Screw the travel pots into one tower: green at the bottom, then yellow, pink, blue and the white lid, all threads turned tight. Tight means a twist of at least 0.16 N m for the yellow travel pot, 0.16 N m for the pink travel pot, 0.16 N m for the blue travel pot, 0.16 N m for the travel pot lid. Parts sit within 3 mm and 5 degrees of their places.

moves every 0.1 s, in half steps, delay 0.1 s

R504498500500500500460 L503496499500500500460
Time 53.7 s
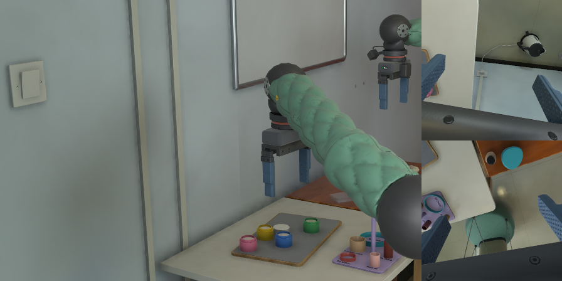C514 R630597739500600500568500574110e753560766 L536609589500600500432500426110e572583472

R498498496500500500460 L500500504502500504460
R488498493500502500460 L495506513508500509460
R474500485500504500464 L484512528516500521460e493524500
R464502479500506500500 L473518542523500532475e490538501
R452508472500508500500 L462520557530500543500e493540496
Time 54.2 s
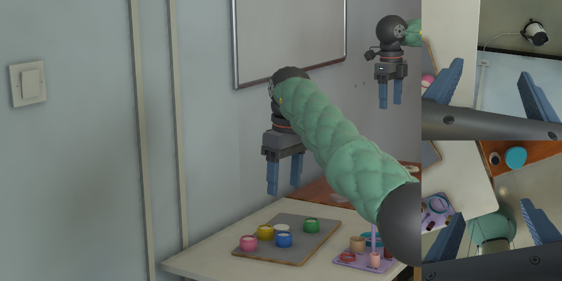C514 R626597737500600500569500572062e749559766 L533611593490599507433499426060e572586471

R441512466499508502500 L454516571539500553500e498536492
R433518461499510502500 L453502577545500558500e502526492
R429524459500510500500 L453488577547500562500
R426530459502510501500e410502480 L459474571547500562500
R426534459501510503500e413504479 L466464566545500561500
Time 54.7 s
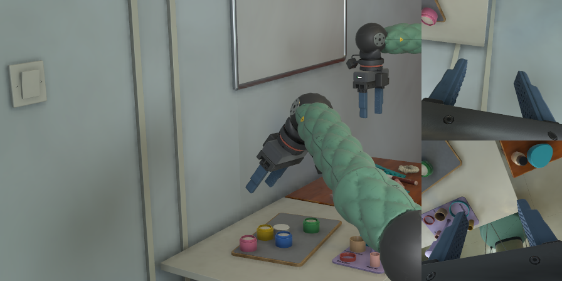C514 R609602728501600500575500567062e733557762 L521613611447575538435493424060e572595468

R433538461499510502500e417508480 L476456560544502560500
R436540463499510502500 L487448555544502560500
R440540468500510500500 L495446544541502556500
R443544467500508500500 L505444535541502554500
R446546469500508500500 L511446529539500553500
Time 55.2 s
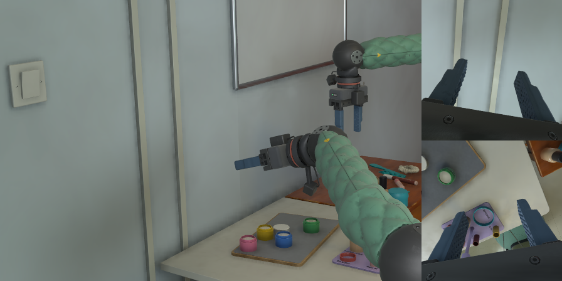C514 R592613718501600500580500560062e714558757 L516603624422524557439489421060e572599468

R450548471501508503500 L519446523539500553500
R453548473501508503500e436522479 L527448518539502553500e480496526
R454552471500508500500e435522476 L538450510541502554500
R454556471500510500500 L547454502541500554500
R457566475500510500500 L556464495541500556500
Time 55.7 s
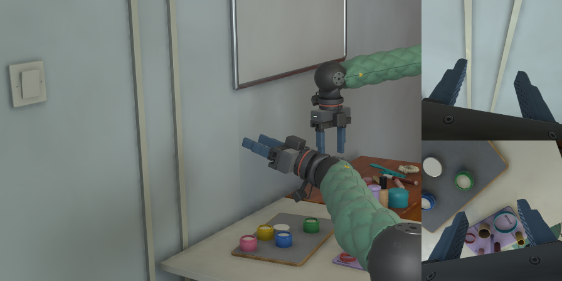C514 R578626711501600500584500554062e700563752 L521590629424468556444490418060e569600471

R458570478501510503500 L565470492544500560500
R460576477501510503500 L578480485545500561500e460496565
R465578480499510502500 L586492479545500561500e459494571
R473582482500510500500 L595508472547500562500e456498576
R481580489500510500500 L599530470547502562500e454508587
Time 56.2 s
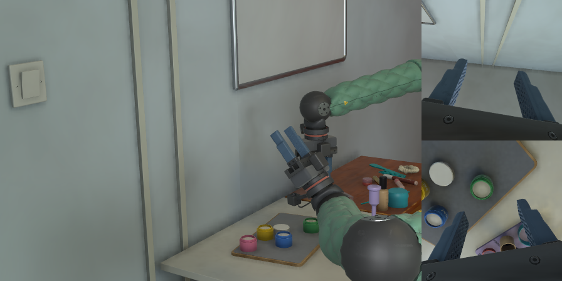C514 R567646705500600500589500546062e687572749 L539586625454418534448494415060e561601482

R487568490501510503500 L594542469545502558500e457518582
R494560494501508503500 L586552471539500553500e464536569
R499546497500506500500 L571550474533500542500e472548556
R501530498500504500500 L547540483522500529500e482546536
R503518499 L529524489513498517500e489538523
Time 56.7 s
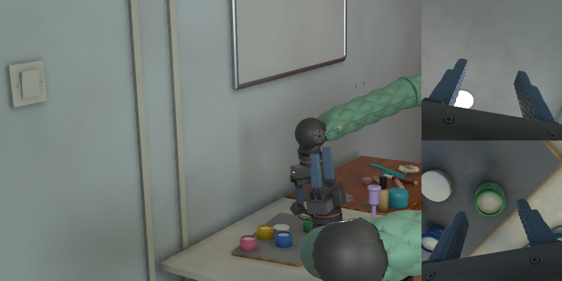C514 R564662704500600500592500539062e681580747 L559598619494400504449499414060e553607498

L515508495507498508500
R503498499
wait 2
L502498501
hold
R504496500 L506494501
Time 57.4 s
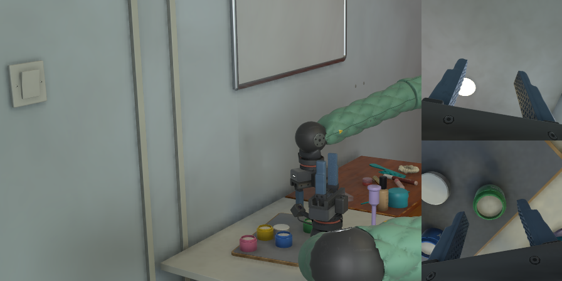C514 R564664703500600500592500539062e681581747 L561601618500400500449500414060e552611500

R504494500
hold
hold
hold
R500508496500502500497
R498520492
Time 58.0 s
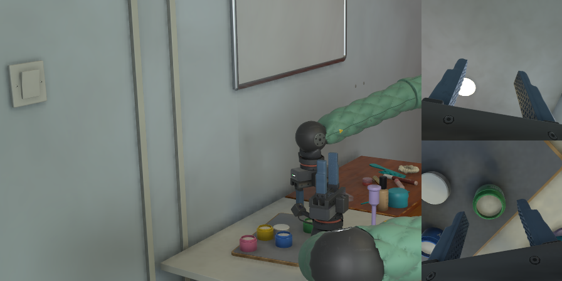C514 R565664703500600500592500539062e681581747 L562600618500400500449500414060e552611500

R499536495
R501542498
R503540499e482530494
R503528499e485522494
R503512499
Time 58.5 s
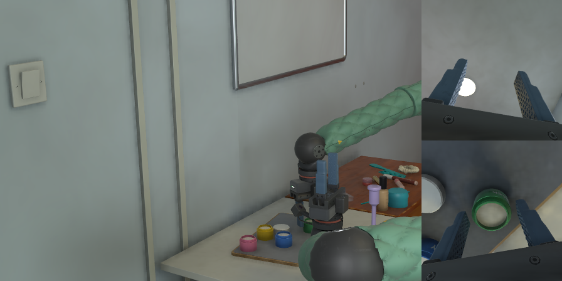C514 R564674702500600500592500538059e678586747 L561600618500400500449500414060e552611500

R503502502500500500497
R502498501500500500497
hold
hold
hold
